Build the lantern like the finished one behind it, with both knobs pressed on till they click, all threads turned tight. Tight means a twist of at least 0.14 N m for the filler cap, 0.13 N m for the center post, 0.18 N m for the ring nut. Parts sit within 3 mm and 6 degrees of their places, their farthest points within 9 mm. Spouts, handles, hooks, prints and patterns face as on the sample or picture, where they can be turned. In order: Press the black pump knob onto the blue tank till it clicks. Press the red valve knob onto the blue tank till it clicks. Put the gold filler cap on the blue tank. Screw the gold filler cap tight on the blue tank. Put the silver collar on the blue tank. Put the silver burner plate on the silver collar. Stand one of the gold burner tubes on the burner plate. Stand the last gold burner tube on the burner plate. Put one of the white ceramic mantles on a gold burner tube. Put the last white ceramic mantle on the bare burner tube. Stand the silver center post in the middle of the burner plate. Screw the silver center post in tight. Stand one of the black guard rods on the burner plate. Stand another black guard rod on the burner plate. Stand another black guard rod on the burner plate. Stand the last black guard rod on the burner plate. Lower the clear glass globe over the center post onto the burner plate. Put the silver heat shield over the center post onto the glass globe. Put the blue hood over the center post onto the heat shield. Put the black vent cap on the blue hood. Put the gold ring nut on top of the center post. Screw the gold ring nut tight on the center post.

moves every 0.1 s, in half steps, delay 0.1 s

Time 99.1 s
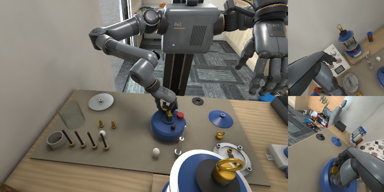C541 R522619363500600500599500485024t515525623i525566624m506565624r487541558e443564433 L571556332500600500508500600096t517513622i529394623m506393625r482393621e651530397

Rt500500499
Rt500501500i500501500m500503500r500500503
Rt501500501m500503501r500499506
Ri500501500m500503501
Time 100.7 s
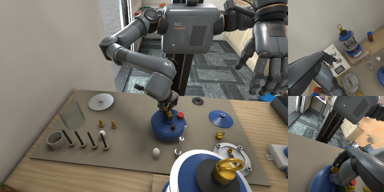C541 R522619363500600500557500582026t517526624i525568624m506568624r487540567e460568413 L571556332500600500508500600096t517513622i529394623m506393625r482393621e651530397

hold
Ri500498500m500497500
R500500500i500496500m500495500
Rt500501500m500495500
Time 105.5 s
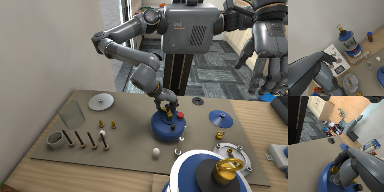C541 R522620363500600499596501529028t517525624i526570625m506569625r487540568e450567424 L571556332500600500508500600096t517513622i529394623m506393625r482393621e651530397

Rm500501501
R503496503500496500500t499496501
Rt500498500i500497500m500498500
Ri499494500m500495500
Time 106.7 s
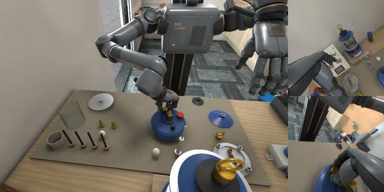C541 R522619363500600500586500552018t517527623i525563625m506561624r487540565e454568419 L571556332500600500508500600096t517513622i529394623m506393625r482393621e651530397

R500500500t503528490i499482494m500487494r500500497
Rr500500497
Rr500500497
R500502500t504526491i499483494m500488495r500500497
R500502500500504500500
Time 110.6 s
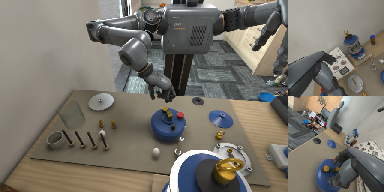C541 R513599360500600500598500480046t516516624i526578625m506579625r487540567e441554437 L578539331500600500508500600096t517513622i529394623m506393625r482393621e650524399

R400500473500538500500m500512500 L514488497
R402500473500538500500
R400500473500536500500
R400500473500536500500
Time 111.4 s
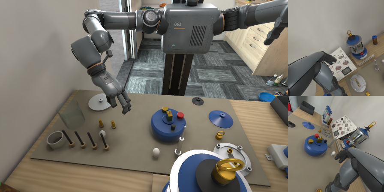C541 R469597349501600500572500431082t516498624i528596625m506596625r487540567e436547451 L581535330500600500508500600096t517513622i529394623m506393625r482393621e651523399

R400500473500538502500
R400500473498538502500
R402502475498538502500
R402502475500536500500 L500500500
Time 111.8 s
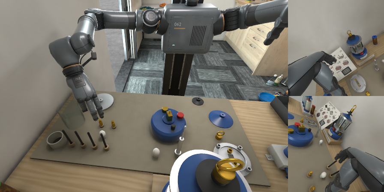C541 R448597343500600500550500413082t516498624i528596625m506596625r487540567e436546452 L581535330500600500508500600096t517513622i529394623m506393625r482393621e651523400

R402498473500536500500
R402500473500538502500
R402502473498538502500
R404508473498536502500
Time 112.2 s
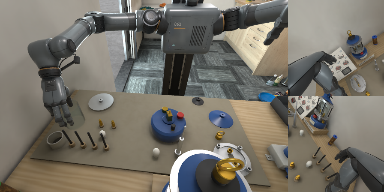C541 R426598338501600501524500403082t516498624i528596625m506596625r487540567e437549447 L581535330500600500508500600096t517513622i529394623m506393625r482393621e651523399

R415526476500532502500
R428548479500528500500e515524458
R453566484498518500500e514526470
R477572491498508502500e509526484
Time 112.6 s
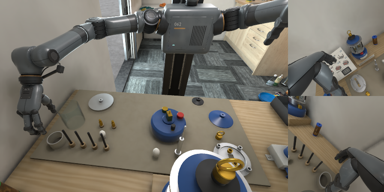C541 R407603333501600501499501400082t516498624i528596625m506596625r487540567e440554438 L581535330500600500508500600096t517513622i529394623m506393625r482393621e651523399

R493564497
R498544500
R502522500
R502510502
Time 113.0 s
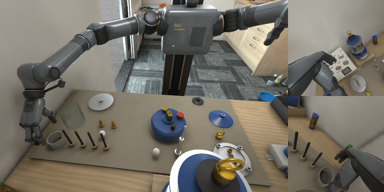C541 R404616332500600500496500400082t516498624i528596625m506596625r487540567e441559436 L581535329500600500508500600096t517513622i529394623m506393625r482393621e651524399

hold
hold
hold
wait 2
R502516502
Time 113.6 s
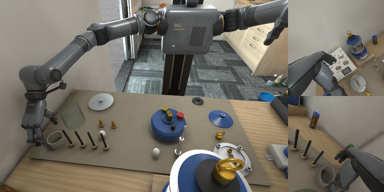C541 R404618332500600500496500400082t516498624i528596625m506596625r487540567e441559436 L581535330500600500508500600096t517513622i529394623m506393625r482393621e651524399

R505532505500502500500
R505542505
R503540503t500502500i500497500m500498500
R500534502t500501500i500498500m500499500
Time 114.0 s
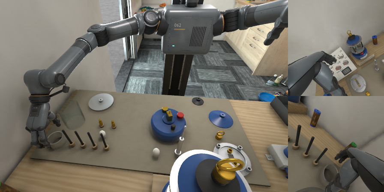C541 R405623333500600500495500400082t516498624i528596625m506596625r487540567e441561436 L581535330500600500508500600096t517513622i529394623m506393625r482393621e651524399

R500526502t501507501i500496501m500496500r500500499
R502514500t501500500i500499500m500500499r500501500
Rt500505501i500496501m500497500r500500499
Rt500498499i500500499m500499500r500500501
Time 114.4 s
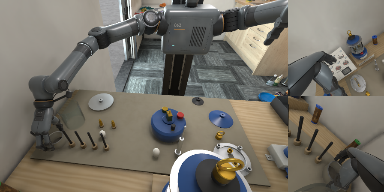C541 R405629333500600500495500400075t517502624i528593625m506593625r487540566e442564436 L581535330500600500508500600096t517513622i529394623m506393625r482393621e651524399

Rt499500500i500499500m500498500
Rt500505500i500498500m500496500r500500499
Rt500502499i500496500m500495500r500501500
Rt500502499i500496500m500495500r500500501
Rt500501499i500496500m500495500r500500501
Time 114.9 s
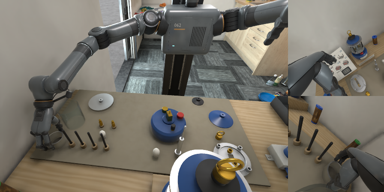C541 R405629333500600500495500400068t517505624i527589625m506589624r487540566e442564436 L581535330500600500508500600096t517513622i529394623m506393625r482393621e651524399

Rt500505500i500495500m500495500
Rt500506500m500495500
Rt500506500i500496500m500495500
Rt500500501i500495500m500499500
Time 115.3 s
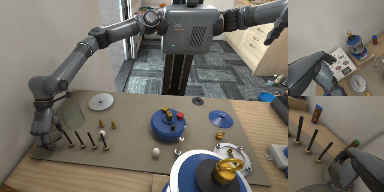C541 R405629333500600500495500400060t517508623i527584625m506584625r487540567e442564436 L581535330500600500508500600096t517513622i529394623m506393625r482393621e651524399

hold
Rt500506500i500499500m500498500r500500499
Rt501514499i500497500m500495499r500500497
Rt501519498i500495500m500492499
Ri499493499r500500497
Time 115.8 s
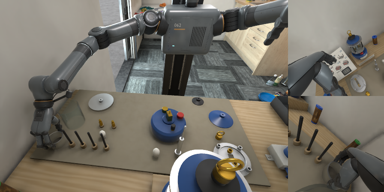C541 R405629333500600500495500400057t517510624i527583625m506583625r487540565e442564436 L581535330500600500508500600096t517513622i529394623m506393625r482393621e651524399

Ri499491499m500491498r500500497
Rm500490498r500500497
Rr500500497
hold
Ri499492500m500491499r500500497
R500500500
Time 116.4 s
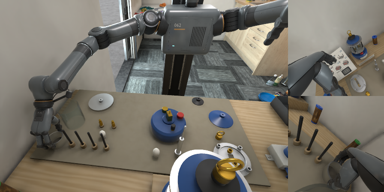C541 R405629333500600500495500400056t517510624i527582625m506582624r487540560e442564436 L581535330500600500508500600096t517513622i529394623m506393625r482393621e651524399

hold
Rr500501498
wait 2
Rr500502499
R500502502
hold
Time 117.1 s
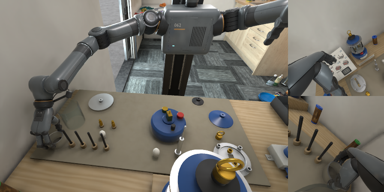C541 R405629333500600500495500400056t517510624i527582625m506582625r487542557e442564436 L581535330500600500508500600096t517513622i529394623m506393625r482393621e651524399

hold
hold
R500480500
R500456500
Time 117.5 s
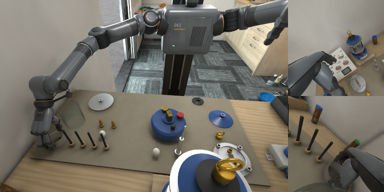C541 R405629333500600500495500400056t517510624i527582625m506582625r486543556e442564436 L581535330500600500508500600096t517513622i529394623m506393625r482393621e651524399

R500428500
R502410502
R503398503
R509396504e494454512 Le500500500
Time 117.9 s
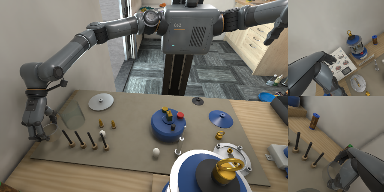C541 R405613333500600500495500400056t517510624i527582625m506582625r486543556e440558438 L581535330500600500508500600096t517513622i529394623m506393625r482393621e651524399

R528402506500504500500
R553418508500508500500
R579446513500512500500
R596474515502514500500
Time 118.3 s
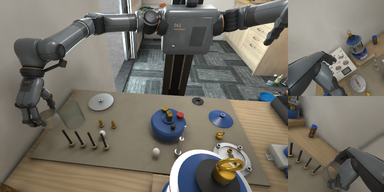C541 R413593334499600500491499400056t517510624i527582625m506582625r486543556e438549444 L581535329500600500508500600096t517513622i529394623m506393625r482393621e651524399

R604492517502516498500
R608498517500516498500
R608500515500516498500
R606500515502516498500
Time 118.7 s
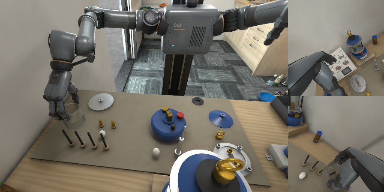C541 R436591338499600500479499402056t517510624i527582625m506582625r486543556e436544452 L581535330500600500508500600096t517513622i529394623m506393625r482393621e651524399

R606500515502516498500
R608498517500516500500
R606498515500516500500e502504483
R604498515500514498500
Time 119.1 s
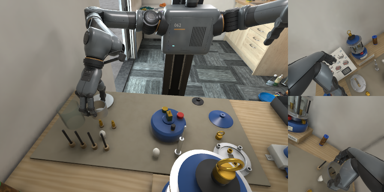C541 R459591341499600500467499406056t517510624i527582625m506582625r486543556e436544451 L581535330500600500508500600096t517513622i529394623m506393625r482393621e651524399

R606498515502514500500
R604498515502516500500
R606498515500516500500
R606500515500516500500
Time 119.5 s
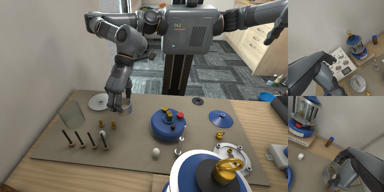C541 R482591344500600500456500410056t517510624i527582625m506582625r486543556e439547443 L581535330500600500508500600096t517513622i529394623m506393625r482393621e651524399

R606498517500516500500e531522429
R604498515500514500500e539514428
R606498515502514500500
R606500515502516500500
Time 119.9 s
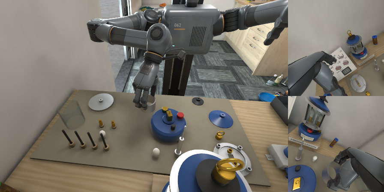C541 R505591348500600500446499416056t517510624i527582625m506582625r486543556e445552428 L581535330500600500508500600096t517513622i529394623m506393625r482393621e651524399

R593506514500514500500e557512434
R579514513500512500500e550492448 Le500500500
R547526510e532490468
R521532503
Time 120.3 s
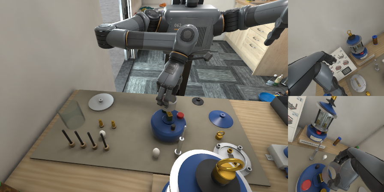C541 R524593350500600500438500422056t517510624i527582625m506582625r486543556e458554413 L581535329500600500508500600096t517513622i529394623m506393625r482393621e651524399

R504522501
hold
hold
hold
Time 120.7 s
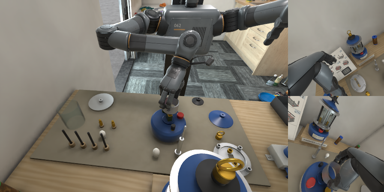C541 R525597351500600500438500422056t517510624i527582625m506582625r486543556e459555411 L581535330500600500508500600096t517513622i529394623m506393625r482393621e651524399

hold
hold
hold
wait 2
R500518498498500500500e502502500 Le502492500
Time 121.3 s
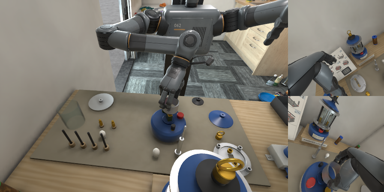C541 R525597351500600500438500422056t517510624i527582625m506582625r486543556e459555412 L581535330500600500508500600096t517513622i529394623m506393625r482393621e651524399

R499540494497500503500e502510500
R499556496e504520499
R500560498e500524502
R500548500
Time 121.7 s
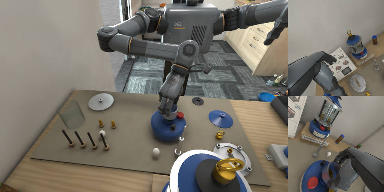C541 R525606350499600499438498422056t517510624i527582625m506582625r486543556e460557412 L581535330500600500508500600096t517513622i529394623m506393625r482393621e651523400

R500534502
R500524502
R500520500
R500512500
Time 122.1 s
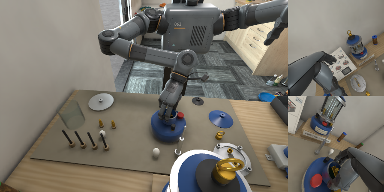C541 R525613350499600499438498422056t517510624i527582625m506582625r486543556e460561412 L581535330500600500508500600096t517513622i529394623m506393625r482393621e651523400

Rt502517498
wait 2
R500502500t501508500i500496500m500496500
Rt499500500i500499500m500499500
Rt500499500i500501500m500501500
Rt500499500i500502500m500502500
Rt500498500i500502500m500502500
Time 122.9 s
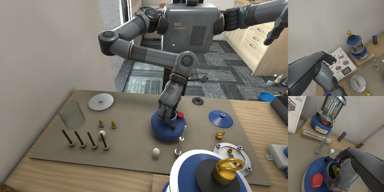C541 R525614350499600499438498422059t517508623i527583625m506583625r486543556e460561412 L581535330500600500508500600096t517513622i529394623m506393625r482393621e651523400

Rt500498500i500503500m500503500
Rt500492500i501508500m500508500r500498504
Rt500494500r500497506
Rr500498507
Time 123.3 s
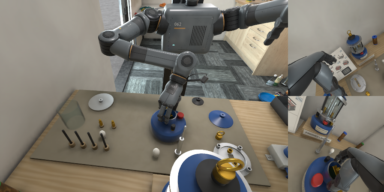C541 R525614350499600499438498422069t516503624i527589625m506589625r487542558e460562412 L581535330500600500508500600096t517513622i529394623m506393625r482393621e651523400

Rr500499506
Rr500500504
Rr500500503
hold
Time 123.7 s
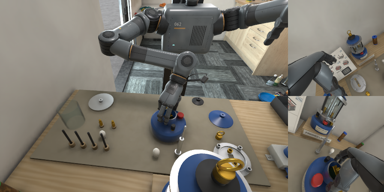C541 R525614350499600499438498422075t516501623i528592625m506592625r487540566e460562412 L581535330500600500508500600096t517513622i529394623m506393625r482393621e651523400

hold
R500478500 L500478500
R504458499500498500500t500503500i500499499m500498499 L500452500
R517458494500486500500t500505500i500497499m500495499 L500430502
R530472487500472500500t500505500i500496500m500495500 L500422502
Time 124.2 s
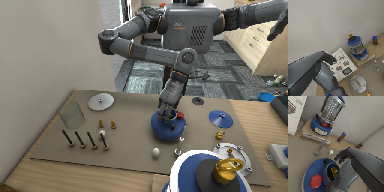C541 R525610349499600499438498421074t516501623i528592625m506592625r487540566e460560412 L581531329500600500508500600096t517513622i529394623m506393625r482393621e649521399

R537490483500464500500i500498500m500499500 L500432500
R539502481500462500500t501508500i500496500m500497500r500500499e505492495 L500450498
R539508481500462500500t500502500i500498500m500499500r500500501e505492495 L500474498
R541508481500462500500t500508500i500495500m500495500r500500499
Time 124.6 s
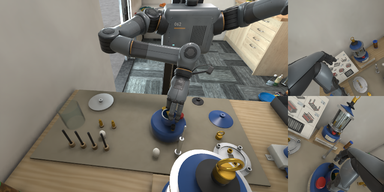C541 R533607346499600499459498409064t517507623i527588625m506588624r487540566e461558410 L581516330500600500508500600096t517513622i529394623m506393625r482393621e644515399

R541508481500462500500t500497500i500500501m500500501r500500501
R541510481500464500500t500497500i500501500m500501500
R541510482500464500500m500502500
R541508482500462498500
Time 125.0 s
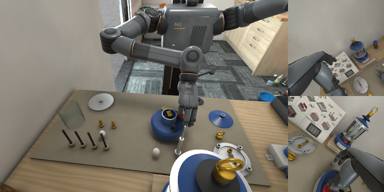C541 R541609342499600499486498401061t517509624i527586625m506586625r487540567e463558409 L581515329500600500508500600096t517513622i529394623m506393625r482393621e643515400

R539506481500462498500
R539508481502464500500
R539508481500464500500e518496488
R539508481500462500500
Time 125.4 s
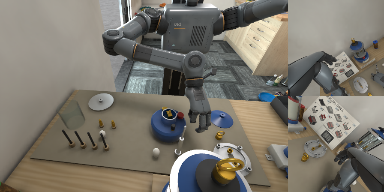C541 R550611338499600499515499401063t517507624i527587625m506587625r487540567e467559406 L581515329500600500508500600096t517513622i529394623m506393625r482393621e643515400

R541506481500462500500
R541508482500462498500
R541508482500464498500
R539508481500464500500
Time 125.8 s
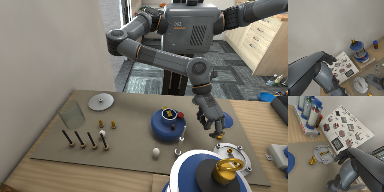C541 R559612333500600499542499409063t517507624i527587625m506587625r487540567e471558403 L581515329500600500508500600096t517513622i529394623m506393625r482393621e643515400

R539506481500462500500
R539508481500462500500
R541508481500464500500
R541508481500464500500
